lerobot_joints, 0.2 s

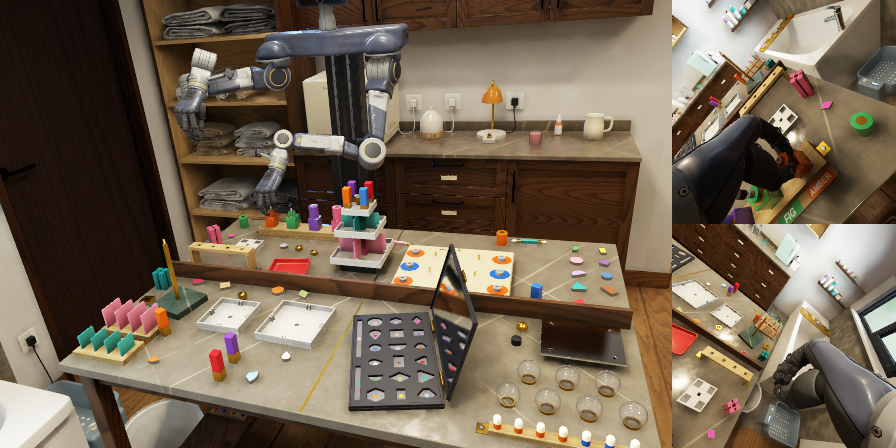R joints 50 91 -68 91 65 -81 38, 584 -240 380, 5 0 -100, 100 0 5, 5, tips 14 36 125, 24 55 126, 6 57 126, -10 42 60, -22 40 55. L joints -8 37 -64 83 1 -81 58, 444 -114 85, 0 4 -100, -97 24 0, 14, tips 16 -32 124, 23 -57 124, 6 -65 125, -10 -40 65, -21 -40 58. Torso joints 704. Base. Camera 1916 733 752, -85 -35 -40, -34 93 -9
{"right_j1.pos": 49.7, "right_j2.pos": 90.6, "right_j3.pos": -67.9, "right_j4.pos": 90.5, "right_j5.pos": 65.4, "right_j6.pos": -80.9, "right_j7.pos": 38.1, "right_grip.pos": 5, "right_thumb_x.pos": 14.3, "right_thumb_y.pos": 36.4, "right_thumb_z.pos": 124.6, "right_index_x.pos": 24.3, "right_index_y.pos": 55.2, "right_index_z.pos": 125.9, "right_middle_x.pos": 5.9, "right_middle_y.pos": 56.7, "right_middle_z.pos": 125.5, "right_ring_x.pos": -9.7, "right_ring_y.pos": 41.8, "right_ring_z.pos": 60.0, "right_little_x.pos": -21.7, "right_little_y.pos": 40.2, "right_little_z.pos": 54.6, "left_j1.pos": -7.5, "left_j2.pos": 37.3, "left_j3.pos": -64.4, "left_j4.pos": 82.7, "left_j5.pos": 1.4, "left_j6.pos": -80.7, "left_j7.pos": 57.7, "left_grip.pos": 15, "left_thumb_x.pos": 16.3, "left_thumb_y.pos": -31.8, "left_thumb_z.pos": 123.6, "left_index_x.pos": 22.9, "left_index_y.pos": -57.3, "left_index_z.pos": 124.2, "left_middle_x.pos": 6.2, "left_middle_y.pos": -64.7, "left_middle_z.pos": 125.3, "left_ring_x.pos": -9.9, "left_ring_y.pos": -40.4, "left_ring_z.pos": 64.5, "left_little_x.pos": -21.2, "left_little_y.pos": -39.6, "left_little_z.pos": 58.1, "t1.pos": 703.8, "forward.pos": 0.0, "left.pos": 0.0, "turn_left.pos": 0.0}

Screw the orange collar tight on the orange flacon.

{"right_j1.pos": 49.8, "right_j2.pos": 90.5, "right_j3.pos": -68.0, "right_j4.pos": 90.5, "right_j5.pos": 65.3, "right_j6.pos": -80.8, "right_j7.pos": 38.1, "right_grip.pos": 0, "right_thumb_x.pos": 15.6, "right_thumb_y.pos": 42.4, "right_thumb_z.pos": 123.5, "right_index_x.pos": 22.9, "right_index_y.pos": 50.7, "right_index_z.pos": 124.8, "right_middle_x.pos": 5.9, "right_middle_y.pos": 55.2, "right_middle_z.pos": 124.9, "right_ring_x.pos": -9.8, "right_ring_y.pos": 42.0, "right_ring_z.pos": 59.4, "right_little_x.pos": -20.7, "right_little_y.pos": 40.2, "right_little_z.pos": 54.3, "left_j1.pos": 4.2, "left_j2.pos": 38.0, "left_j3.pos": -70.0, "left_j4.pos": 85.4, "left_j5.pos": 17.2, "left_j6.pos": -66.2, "left_j7.pos": 28.5, "left_grip.pos": 0, "left_thumb_x.pos": 16.8, "left_thumb_y.pos": -49.5, "left_thumb_z.pos": 118.1, "left_index_x.pos": 21.8, "left_index_y.pos": -51.1, "left_index_z.pos": 122.2, "left_middle_x.pos": 5.5, "left_middle_y.pos": -54.4, "left_middle_z.pos": 121.0, "left_ring_x.pos": -9.9, "left_ring_y.pos": -40.4, "left_ring_z.pos": 61.6, "left_little_x.pos": -20.1, "left_little_y.pos": -39.6, "left_little_z.pos": 55.7, "t1.pos": 704.7, "forward.pos": -0.1, "left.pos": 0.0, "turn_left.pos": 0.0}
